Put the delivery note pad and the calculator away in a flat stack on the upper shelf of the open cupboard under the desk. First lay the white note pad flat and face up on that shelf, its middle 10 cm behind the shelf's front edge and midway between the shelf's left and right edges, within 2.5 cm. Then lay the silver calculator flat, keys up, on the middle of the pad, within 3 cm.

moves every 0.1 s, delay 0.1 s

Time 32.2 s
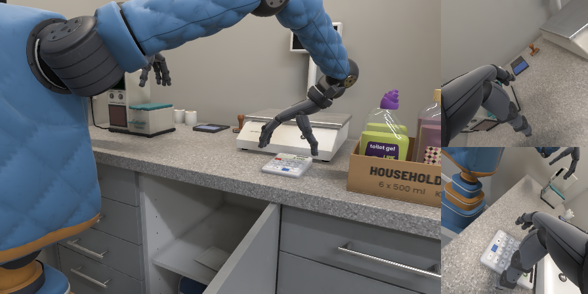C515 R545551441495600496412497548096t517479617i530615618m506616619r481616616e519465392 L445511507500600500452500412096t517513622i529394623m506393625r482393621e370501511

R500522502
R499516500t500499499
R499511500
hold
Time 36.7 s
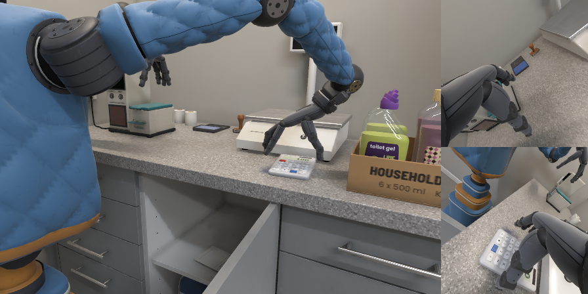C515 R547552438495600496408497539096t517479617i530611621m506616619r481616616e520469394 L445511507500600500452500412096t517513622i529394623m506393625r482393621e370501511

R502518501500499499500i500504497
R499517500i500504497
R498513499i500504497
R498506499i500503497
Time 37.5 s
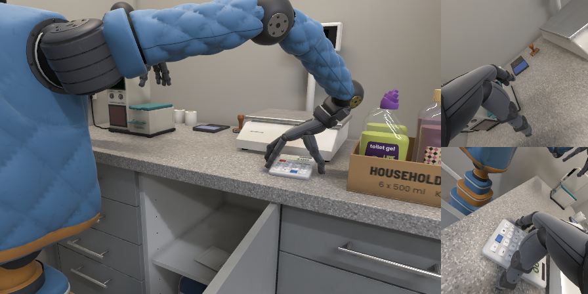C515 R549561438496600496408497538096t517479617i530613620m506616619r481616616e521477398 L445511507500600500452500412096t517513622i529394623m506393625r482393621e370501511

R498499500i500501499
R498500500t500500501i500502500m500499501r500498501
Rt500506504i500496503m500494504r501493504
Rt500511506i499490506m500488505r501488505
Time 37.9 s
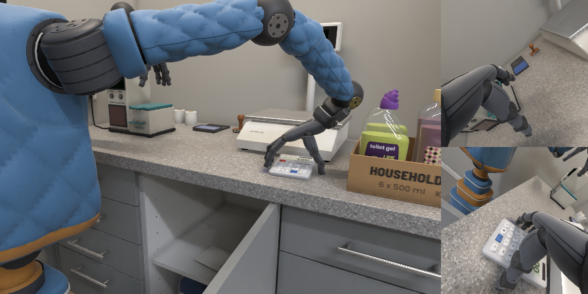C515 R549562439496600496408498538096t517478617i530616617m506615620r481615617e521477398 L445511507500600500452500412096t517513622i529394623m506393625r482393621e370501511

Rt500509504i499488507m500487504r501488504
Rt500504502i499489505m500487502r501489502
Rt500506502i499488502m500489501r500499500
Rt500501500i499494501m500493501
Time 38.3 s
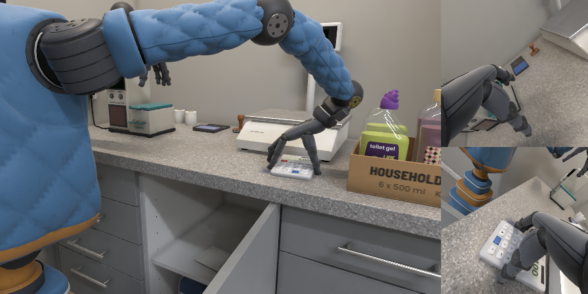C515 R549561439495600497408497538096t517485621i529603625m506602624r483601621e521477398 L445511507500600500452500412096t517513622i529394623m506393625r482393621e370501511

Rt500501500i500502499m500494501
Rm500493501
Rm500494501
Rt500502501i500495502m500498501r500499500
Rt500513504i499488503m500495501r500497501
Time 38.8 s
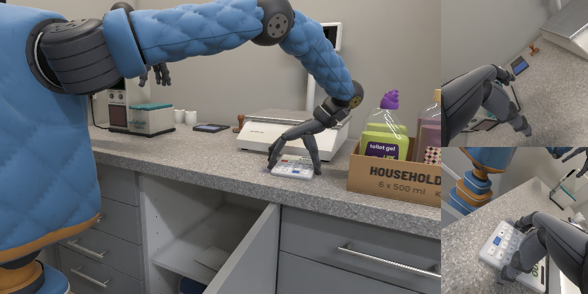C515 R549561439495600497408497538096t517485621i529605624m506601624r482604621e521477398 L445511507500600500452500412096t517513622i529394623m506393625r482393621e370501511

Rt500524505i499483503m500492501r500496501
Rt501530505i499482503m500489501r500495501
R499501498t501529504
Ri499482502
Rm500488501
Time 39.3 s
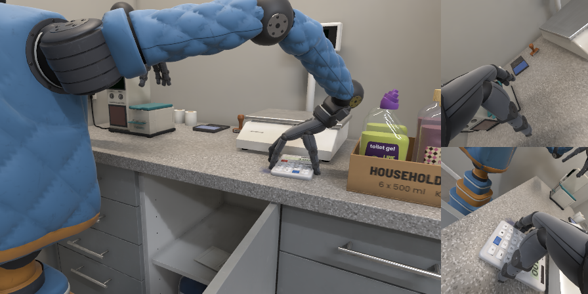C515 R549561439495600497408497538096t516489622i529602625m506601624r483601621e521477398 L445511507500600500452500412096t517513622i529394623m506393625r482393621e370501511

Ri499482503
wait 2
R498495497
R497488494
R493482493500501500500
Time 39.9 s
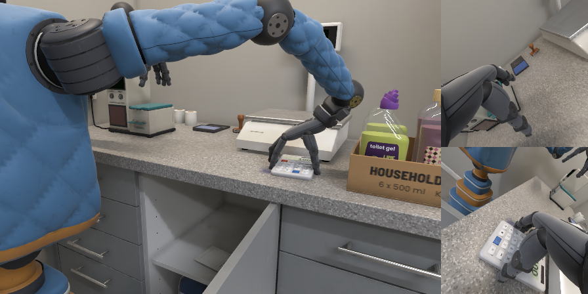C515 R549561438495600496408497538096t516488622i529601625m506601625r483601621e521476398 L445511507500600500452500412096t517513622i529394623m506393625r482393621e370501511

R488481491500502500500
R486484490500503500500
R486488491500503500500
R489492494499502500500
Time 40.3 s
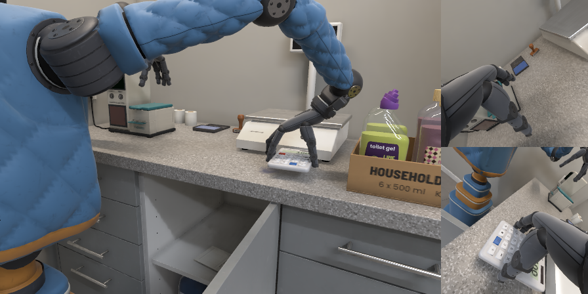C515 R545554435495600497409497541096t516488622i529601625m506601625r483601621e520468391 L445511507500600500452500412096t517513622i529394623m506393625r482393621e370501511

R494496497
hold
hold
R487498492501501500500t503527504m500490500r500496501
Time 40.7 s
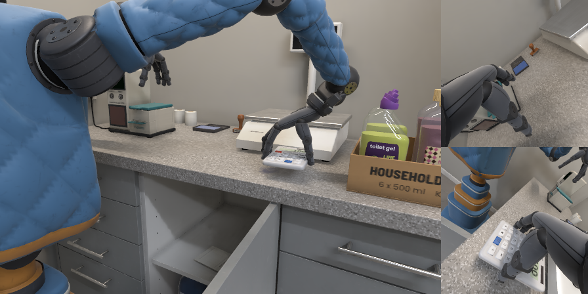C515 R543553433495600496409498542096t516488622i529601625m506601625r483601621e519465389 L445511507500600500452500412096t517513622i529394623m506393625r482393621e370501511

R473499483501503500500
R462499475500504500500
R456500471500504500500e489477471
R454501470500504500500
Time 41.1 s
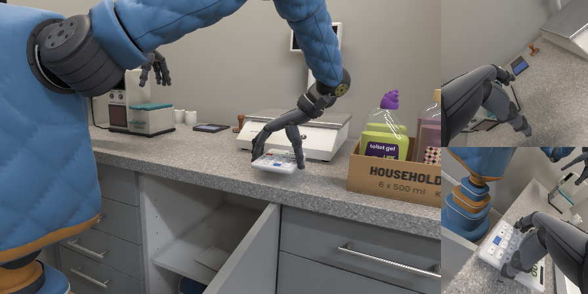C515 R533554427495600496411497546096t518488622i529601625m506600625r483600622e517459379 L445511507500600500452500412096t517513622i529394623m506393625r482393621e370501511

R454501470500504500500t500528504r500498500
R453501469500504500500
R453501469500504500500
R453501469500503501500
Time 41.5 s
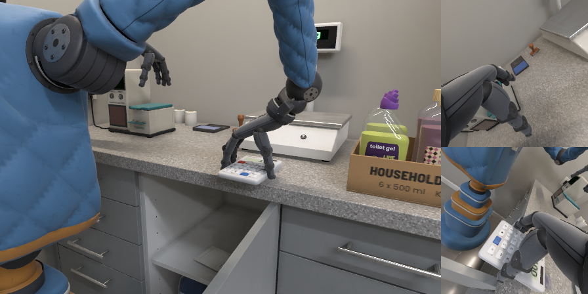C515 R514555414496600497414498551096t517488622i529601625m506600625r483601622e511449366 L445511507500600500452500412096t517513622i529394623m506393625r482393621e370501511

R453502470500504501500
R455508474500506500500t501527504i499482502r500496501
R457517480499508500500
R466531491499512500500
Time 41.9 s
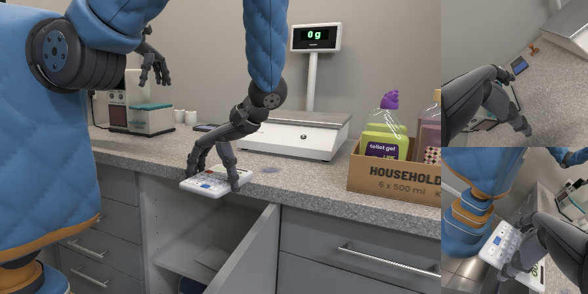C515 R494558401495600498418497557096t517488622i529601625m506600625r483601621e505444356 L445511507500600500452500412096t517513622i529394623m506393625r482393621e370501511

R475542502499515500500i499483502r500497500
R479548508500516500500
R481548510500517499500
R482546511500517499500i499484503
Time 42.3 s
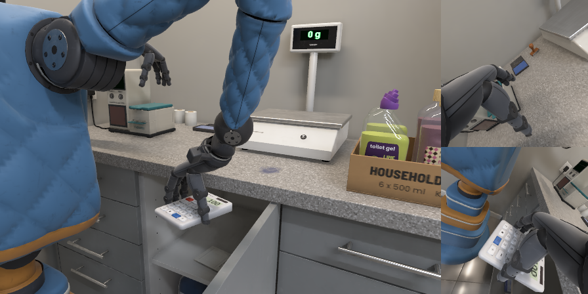C515 R482575400495600498432498573096t517488622i528600624m506600625r483600621e514460352 L445511507500600500452500412096t517513622i529394623m506393625r482393621e370501511

R484545513500517499500
R487545517500517500500 L498499500
R489543518501516500500
R492534514501513499500e484563474
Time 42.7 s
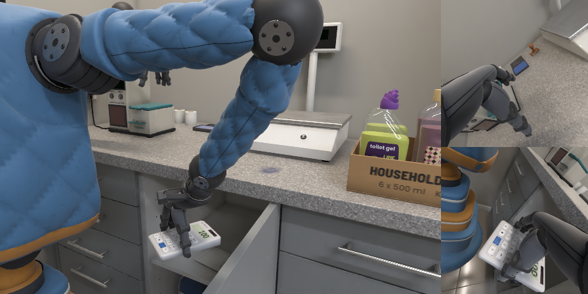C515 R476597406495600498453499588096t517488622i529601625m506600624r483600621e519490347 L445511507500600500452500412096t517513622i529394623m506393625r482393621e370501511

R495523510501509499500
R497510507501505499500
R498502502i499483502r500496501
hold
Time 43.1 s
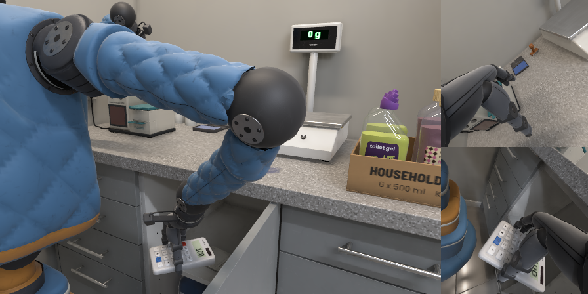C515 R473608411495600499467499594096t517488622i529601625m506600624r483600621e514510338 L445511507500600500452500412096t517513622i529394623m506393625r482393621e370502511

hold
R494508506500505500500i500484502r499497501
R489518514500510500500i500484503r499497500
R484527520501514500500
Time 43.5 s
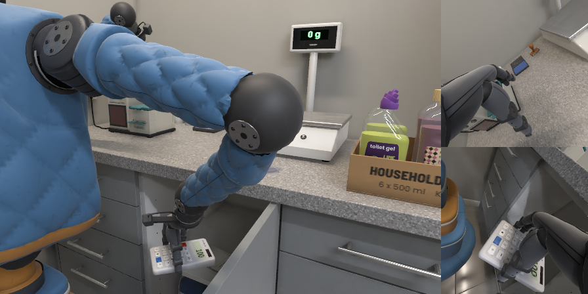C515 R473610412495600499470499595096t517488622i528600624m506600624r483600622e512514337 L445511507500600500452500412096t517513622i529394623m506393625r482393621e370501511

R482532523501517499500i500483503r499497500
R481534525501519500500i500483502r499496501
R482534525501519500500i500483502r499496501
R484534525501519499500i500483502r499496501
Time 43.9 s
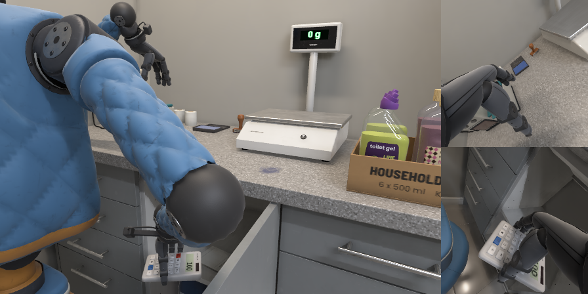C515 R465624422495600502494498600096t517488622i529600625m506600624r483600621e494541332 L445511507500600500452500412096t517513622i529394623m506393625r482393621e370502511

R487531527501519499500i500484502r499496501
R494528530501519499500i500484503r499497501
R503525533500518500500i500484503r499497501e460531530
R514520537500515500500i500483503r499497500e477525537
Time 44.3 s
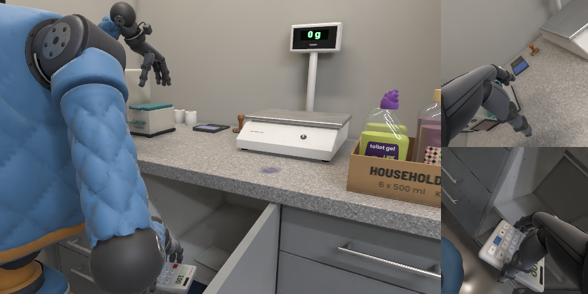C515 R460640436496600504526498597096t517488622i529601624m506600624r483600622e465564341 L445511507500600500452500412096t517513622i529394623m506393625r482393621e370501511

R524515541501513499500i500483502r499497500e489521541
R531509541501511499500i500483502r499497500
R535504541500510499500i500483502r499496501
R536503540500509500500i500484502r499496501
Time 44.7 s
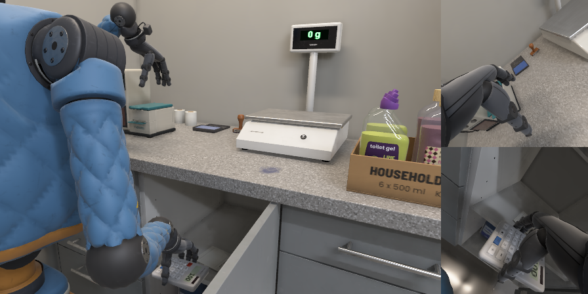C515 R471647454497600505543497590096t517488622i529600624m506600624r483600621e463572359 L445511507500600500452500412096t517513622i529394623m506393625r482393621e370501511

R536503539500509500500i500484503r499496501
R536502538500509499500i500484503r499497500
R534502537500509499500i500483503r499497500
R528505531501507499500i500483502r499497500
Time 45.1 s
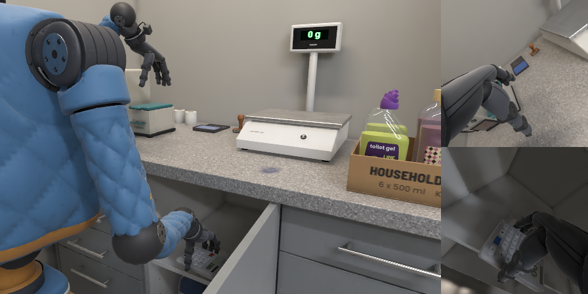C515 R485649469497600505554498584096t517488622i529601625m506600624r483600622e465573374 L445511507500600500452500412096t517513622i529394623m506393625r482393621e370501511

R520509524501505499500i500483502r499496501
R513512517t501527504i500483502r499496501
R507512513i500484503r499496501
R503511506i500484503r499497501
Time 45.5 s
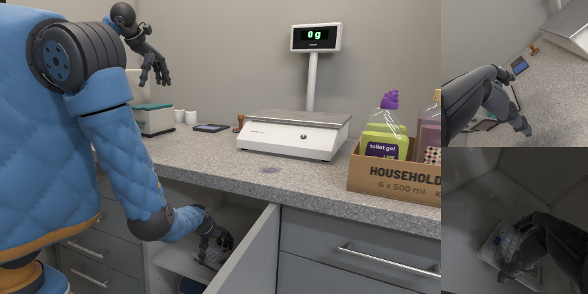C515 R495653481497600505560497580096t517488622i528600624m506600624r483600622e466572390 L445511507500600500452500412096t517513622i529394623m506393625r482393621e370501511

R501508502500500500500i500483503r499497501
R500503499i500483502r499497501
Ri500483502r499497500
Ri500484503r499498500
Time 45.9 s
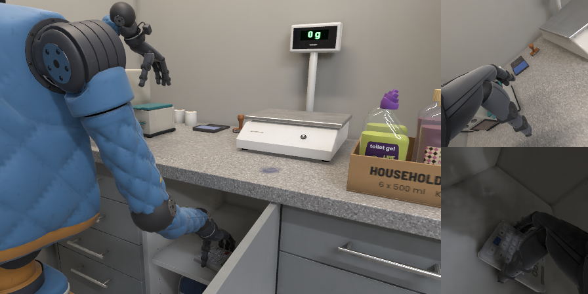C515 R496657483498600506560497580096t517488622i528600625m506600624r483600622e466571395 L445511507500600500452500412096t517513622i529394623m506393625r482393621e370501511

Ri500484503r499497500
R499501498t501520504i500488502m500493500r499498501
Rt500506502i500495501m500498500r500499500
Rt500499500i500500499m500501500r500501500
Rt500499500i500501500
Ri500502500m500502500r500503500
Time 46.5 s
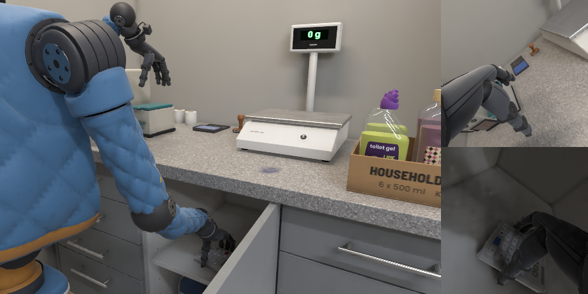C515 R496657483498600506560497580096t516485621i529601624m506601624r483601622e466571395 L445511507500600500452500412096t517513622i529394623m506393625r482393621e370501511

Rt501500500i500499501m500503500r500503500
Rt500498499i500504499m500506500r499506499
Rt500494496i501510495m500513497r499511495
Rt500491494i502515492m500516494r499513493
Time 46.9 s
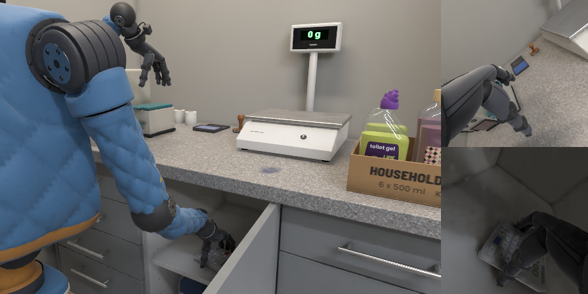C515 R496658483498600505560497580096t517483620i529605624m506605624r482606621e466571395 L445511507500600500452500412096t517513622i529394623m506393625r482393621e370501511

Rt500495497i501510495m500511495r499508495
R499498500t500499499i500504498m500503498r500503498
Ri500499500
Rm500498501
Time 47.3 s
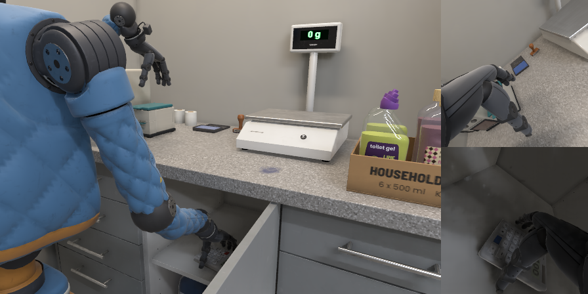C515 R496658483498600505560497580096t517477618i530616618m506618619r481616615e466571395 L445511507500600500452500412096t517513622i529394623m506393625r482393621e370501511

Rt500500499i500499500
Rm500499500
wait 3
R500499500
hold
hold
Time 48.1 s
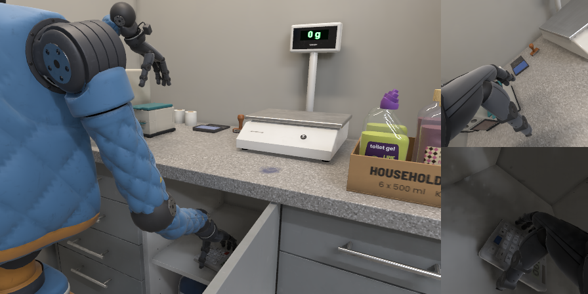C515 R496658483498600505560497580096t517479617i530615618m506616619r481616615e466571395 L445511507500600500452500412096t517513622i529394623m506393625r482393621e370501511

hold
R499486498
R498475496
R494472488
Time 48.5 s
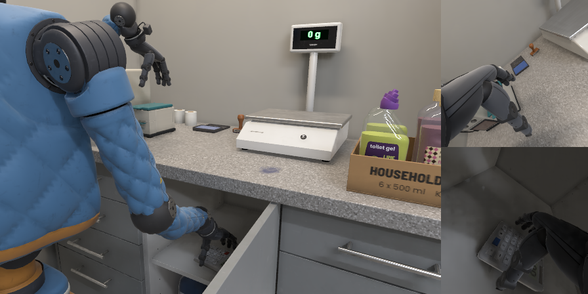C515 R496654483498600506560497580096t517479617i530615618m506616619r481616616e466571394 L445511507500600500452500412096t517513622i529394623m506393625r482393621e370501511

R489476480499500500500e501503469
R483484470e497503464
R477491462499500499500e491503459
R475495457498500499500e486502457
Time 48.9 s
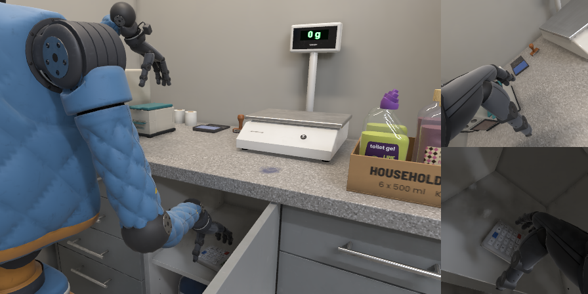C515 R489645470498600504560498580096t517479617i530615618m506616619r481616616e465573375 L445511507500600500452500412096t517513622i529394623m506393625r482393621e370501511

R475495456e485499458
R475495455498500499500e485496458
R475495456
R476495457498500499500
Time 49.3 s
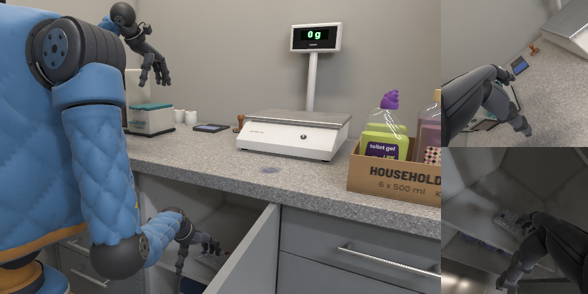C515 R479643451500600502560499580096t517479617i530615618m506616619r481616616e458572356 L445511507500600500452500412096t517513622i529394623m506393625r482393621e370502511

R477495460
R481496469499500500500
R487497478499500500500
R493498489
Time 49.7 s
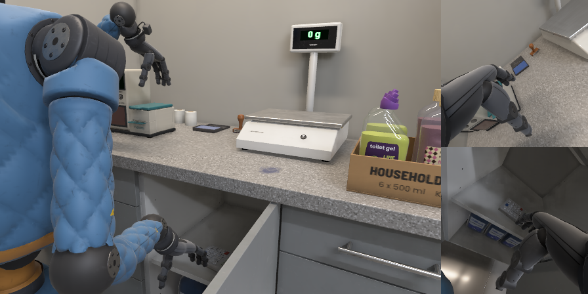C515 R471642438500600501560499580096t517479617i530615618m506616619r481616616e453568345 L445511507500600500452500412096t517513622i529394623m506393625r482393621e370502511

R497499496
hold
hold
hold
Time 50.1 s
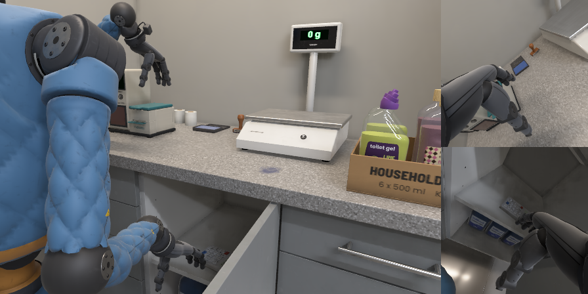C515 R470642436500600500560500580096t517479617i530615618m506616619r481616616e451567342 L445511507500600500452500412096t517513622i529394623m506393625r482393621e370502511

hold
hold
hold
hold
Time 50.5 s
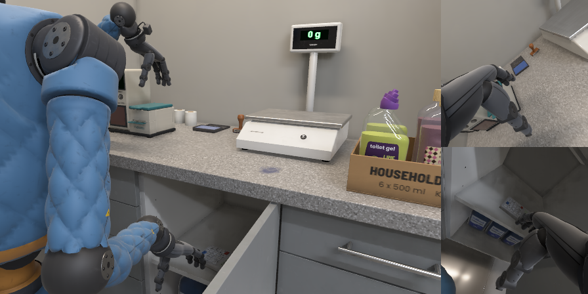C515 R470642436500600500560500580096t517479617i530615618m506616619r481616616e451567342 L445511507500600500452500412096t517513622i529394623m506393625r482393621e370502511

done
